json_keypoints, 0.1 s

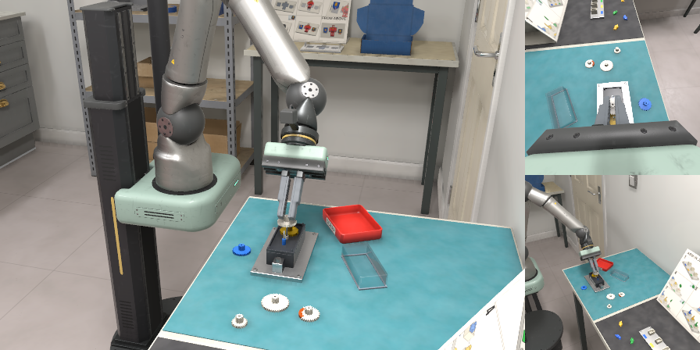R 380 -354 889, -1 -68 -73, -100 1 0, 8. Camera 551 -1194 1340, -23 89 -41, 97 25 0
{"arm": {"points": [380.8, -272.2, 976.1, 394.2, -354.4, 888.6, 366.0, -354.0, 888.5]}}

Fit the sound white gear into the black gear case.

{"arm": {"points": [380.8, -272.2, 975.1, 390.3, -354.3, 887.5, 369.8, -354.0, 887.4]}}
